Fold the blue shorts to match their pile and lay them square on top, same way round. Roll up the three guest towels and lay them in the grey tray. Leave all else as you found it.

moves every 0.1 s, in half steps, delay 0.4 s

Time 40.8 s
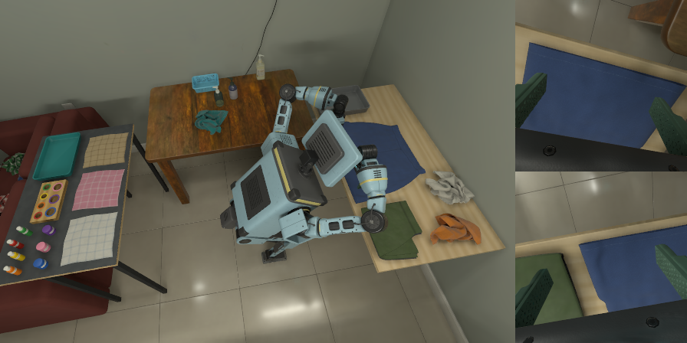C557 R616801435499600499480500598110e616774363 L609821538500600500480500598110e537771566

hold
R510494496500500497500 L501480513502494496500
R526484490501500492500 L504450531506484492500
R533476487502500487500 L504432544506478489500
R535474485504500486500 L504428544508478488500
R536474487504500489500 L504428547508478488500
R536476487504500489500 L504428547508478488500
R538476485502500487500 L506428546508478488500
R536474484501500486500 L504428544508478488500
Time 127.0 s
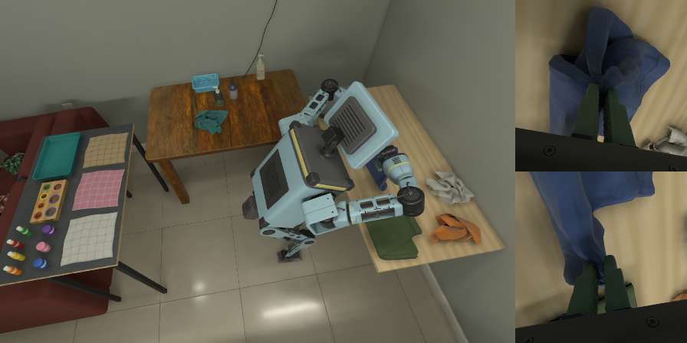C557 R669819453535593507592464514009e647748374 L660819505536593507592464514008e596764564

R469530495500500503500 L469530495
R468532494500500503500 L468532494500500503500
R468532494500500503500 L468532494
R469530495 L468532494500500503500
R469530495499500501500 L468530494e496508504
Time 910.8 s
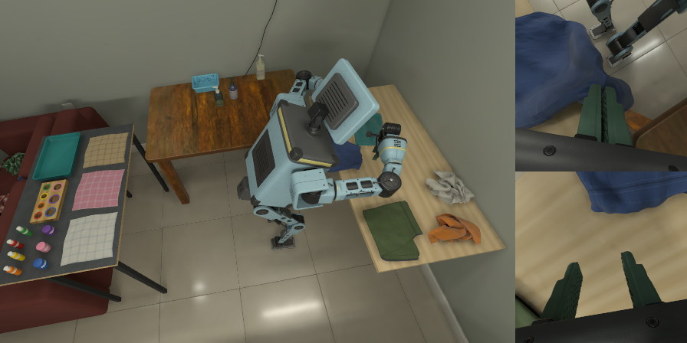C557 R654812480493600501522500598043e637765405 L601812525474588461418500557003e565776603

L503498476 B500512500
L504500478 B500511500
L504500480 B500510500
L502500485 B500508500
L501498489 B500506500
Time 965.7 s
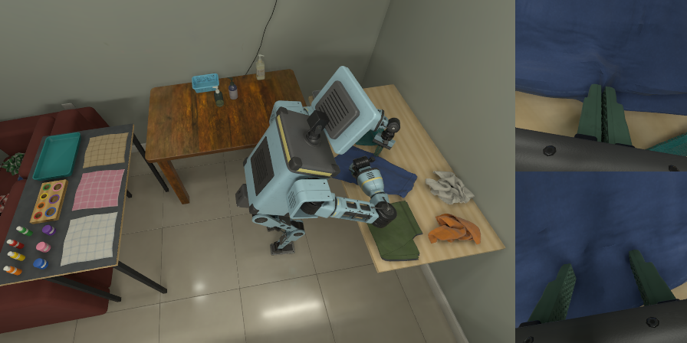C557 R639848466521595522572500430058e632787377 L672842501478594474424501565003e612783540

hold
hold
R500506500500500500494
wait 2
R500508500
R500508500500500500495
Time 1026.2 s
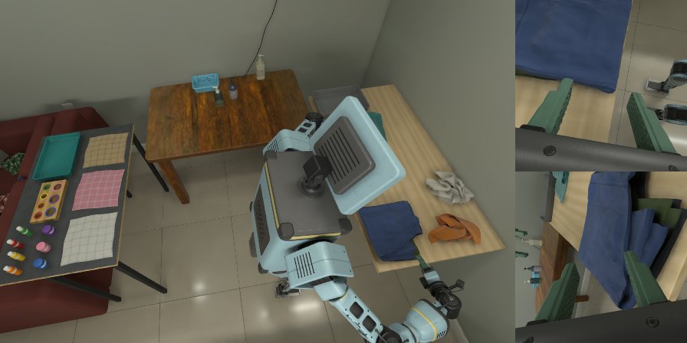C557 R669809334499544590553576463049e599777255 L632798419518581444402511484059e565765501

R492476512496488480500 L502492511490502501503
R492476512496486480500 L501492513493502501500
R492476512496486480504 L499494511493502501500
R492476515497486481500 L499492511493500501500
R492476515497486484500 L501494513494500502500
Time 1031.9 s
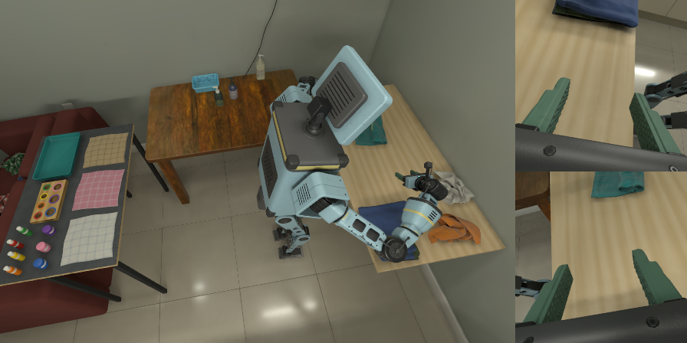C557 R669781432489562578599500514065e622768333 L642790506511562422401500487065e564764574

B510535500
B509533500
B509531501
B509529501
B508528500
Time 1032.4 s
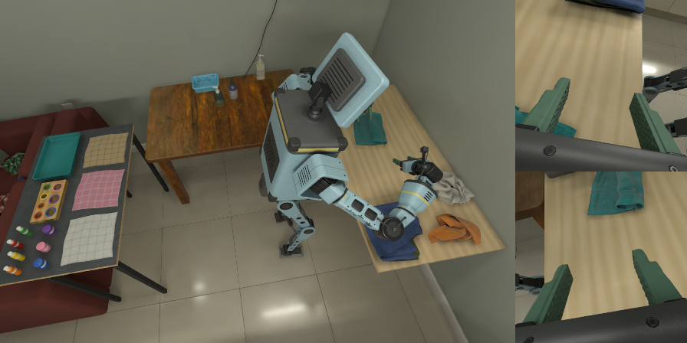C557 R672781453489562578599500514065e625768354 L645789527511562422401500487065e567764595

B508526500
B507523500
B506521500
B505518500
B505515500
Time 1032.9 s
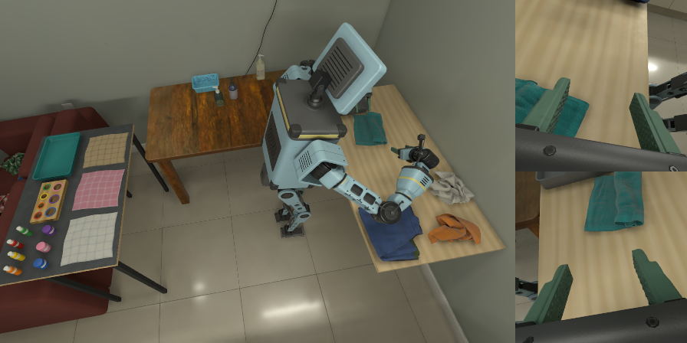C557 R674781470489562578599500514065e628768372 L647790544511562422401500487065e569764613

B504513500
B503510500
B502507500
B501505500
hold
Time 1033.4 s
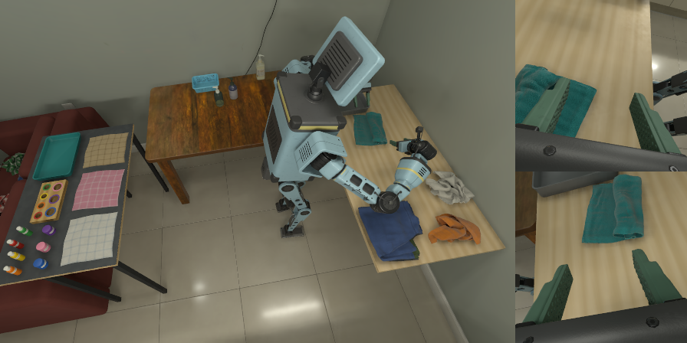C557 R675781481489562578599500514065e630768383 L649789555511562422401500487065e571764624

hold
hold
R498510507 L499502501
R495518515500502500500 L495504507
R493522519 L494504508
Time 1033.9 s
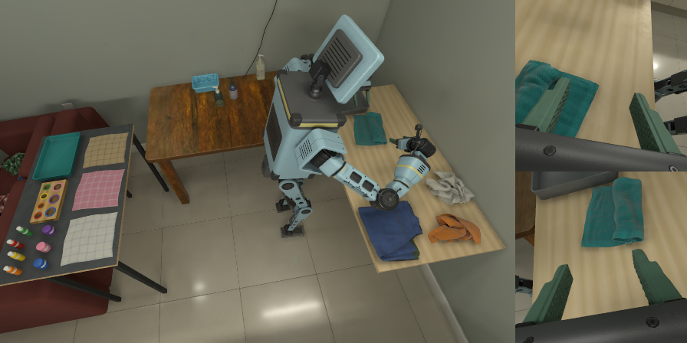C557 R676781484489562578599500514065e630768387 L649789558511562422401500487065e571764628

R494522521500502500500 L494504508
R493526522500504500500 L494504508
R493528522 L494506508
R491530524500502500500 L493506507
R491530526501504499500 L491506508
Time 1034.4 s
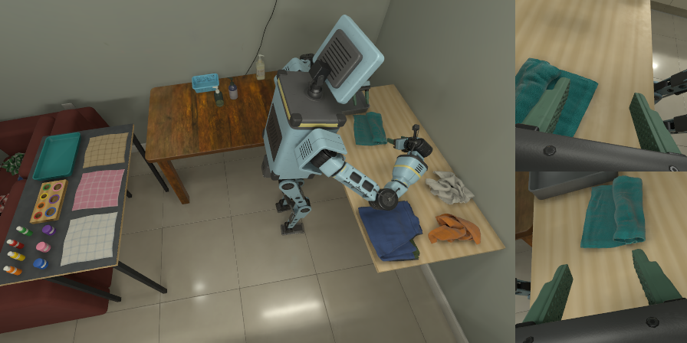C557 R675785487490562578599500513065e630770388 L648790559511562422401500486065e570764628

R490530528 L492506509
R490532528501504501500 L492508509497498500500
R491534529 L492510509
R490534531500504500500 L492510509
R490534531 L492508509
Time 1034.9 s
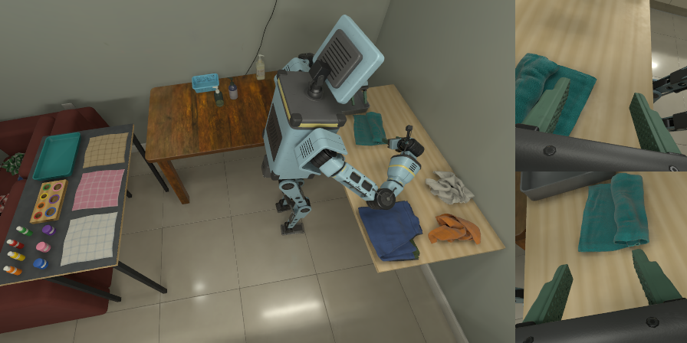C557 R672793493493561579600499510065e629774390 L646792562511562422401500486065e568763629

R488536532500504500500 L491510511
R488538532 L491510511
R488536532500504500500 L492510509
R489536533501504499500 L492510509
R488536535501504499500 L492512509
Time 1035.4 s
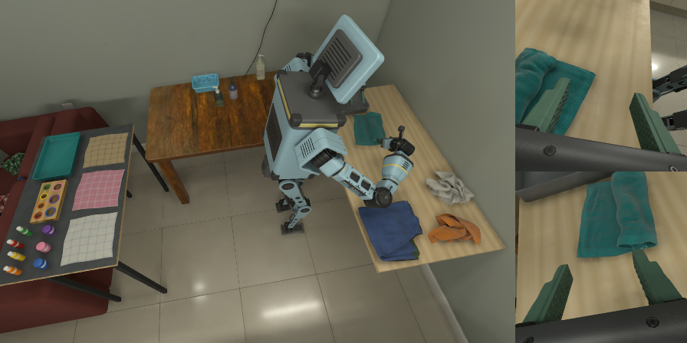C557 R669802502495561579600500507065e629779395 L644794564512561422401500486065e564762630

R487538533500504500500 L492512509
R488536532501504501500 L492512509
R489538533501504501500 L492512509499498499500
R488536535500504500500 L493512507
R487536533500506500500 L493510507499500501500
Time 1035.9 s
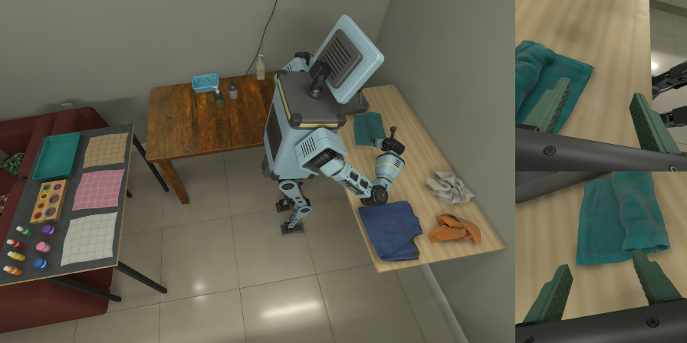C557 R665813512498560580600500502065e627786402 L641798567511561421401500486065e561762631

R488534532 L494510508
R488534532501504499500 L494514508
R490532531501504499500 L494512508
R488532532500504500500 L494512508
R490530531500504500500 L495512507499500499500
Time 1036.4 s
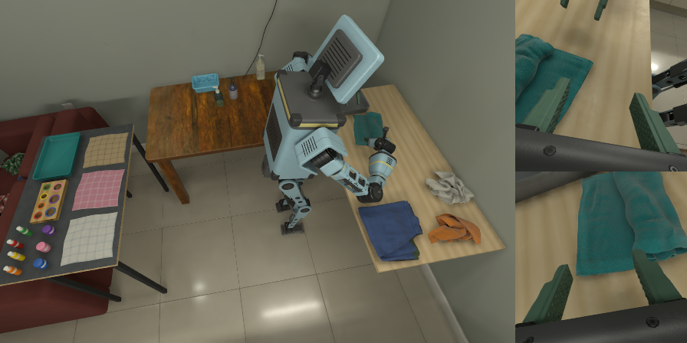C557 R662823520501560580600500499065e626790407 L640800569512560421401500485065e559761632

R488530529 L495514507
R488528526500504500500 L495512507
R491526526 L496510504
R490526525501504499500 L496510504
R491524524 L496510504
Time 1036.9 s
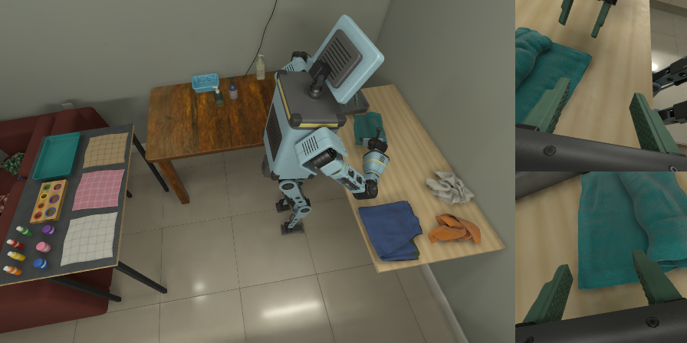C557 R659831529504559580600500495065e623795415 L638804571512559421401500485065e557761632

R492522521500502500500 L496510504499500501500
R493520519500502500500 L497510505
R493518519 L498510504
R495510512500502500500
hold
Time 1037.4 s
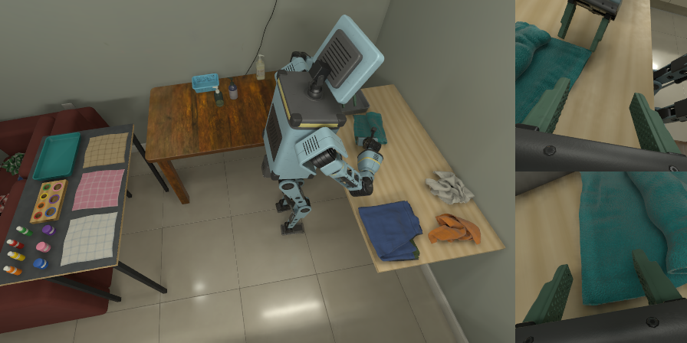C557 R656838536506559581600500492065e621799421 L637807572512559420401500485065e556762632

hold
hold
hold
Re519482494
Re535466491
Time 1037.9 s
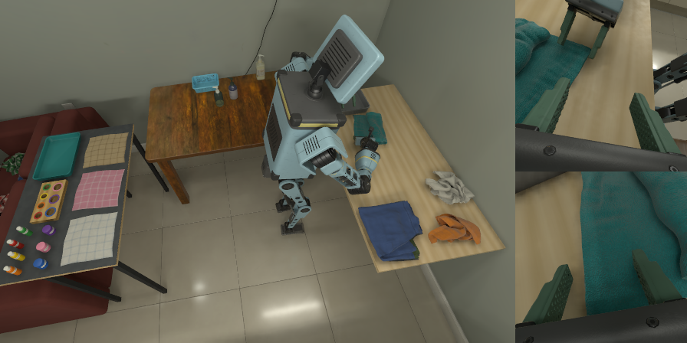C557 R655841539507559581600500491065e619801425 L636808573512559420401500485065e555762632

Re537462491
Re537462494
R501498501e536460498
Re533458501
Re531456502
Re528458505
